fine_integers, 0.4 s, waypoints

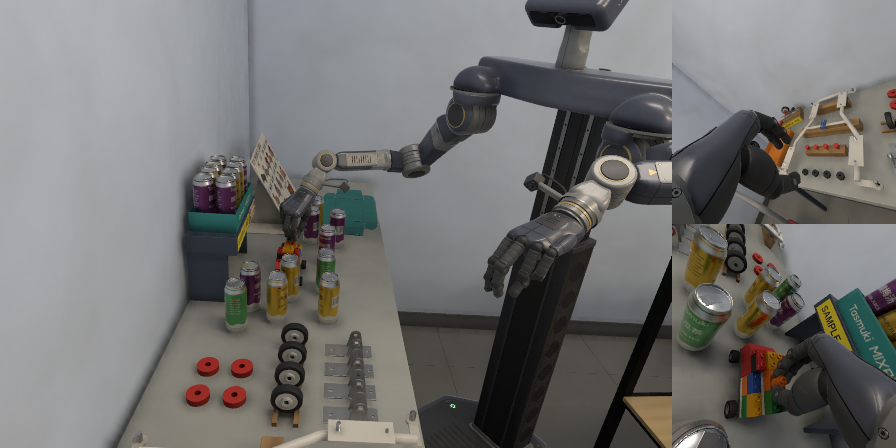R 455 -469 946, 11 -8 -99, 91 41 7, 8, tips 16 33 124, 24 57 125, 6 55 125, -10 43 56, -22 42 51. L 493 268 1192, 37 0 -93, -93 0 -37, 41, tips 15 -19 124, 24 -75 126, 7 -75 126, -10 -40 66, -21 -39 60. Base. Camera 1070 632 1568, -52 -75 -42, -84 54 6
45521,-46919,94603,16359,25265,-67,805,1554,3296,12359,2380,5655,12545,646,5548,12499,-1012,4295,5599,-2184,4171,5101,49284,26832,119245,-20111,20113,-3848,4144,1502,-1854,12416,2375,-7506,12553,651,-7489,12574,-966,-4018,6570,-2118,-3872,5956,0,0,0

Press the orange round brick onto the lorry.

45684,-46933,94260,16357,25263,-58,0,1633,4176,12100,2270,5176,12435,621,5174,12326,-1025,4323,5586,-2068,4004,5247,49268,26816,119255,-20286,19993,-3806,4192,1417,-1730,12410,2377,-7498,12554,649,-7484,12577,-969,-4028,6580,-2090,-3867,5949,23,52,1
